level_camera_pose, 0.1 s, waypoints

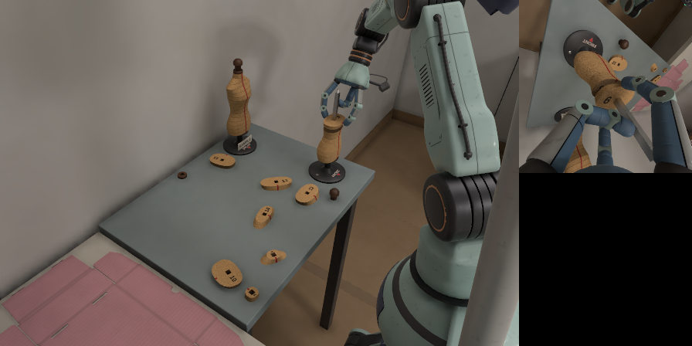R 224 576 996, -30 87 -40, -51 -50 -70, 49, tips 0 28 102, 31 16 148, -31 16 148. Base. Camera 1576, 1 61 79, 100 -1 0
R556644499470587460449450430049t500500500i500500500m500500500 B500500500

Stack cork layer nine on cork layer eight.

R556647499470587460449450430035i494499499m507498499
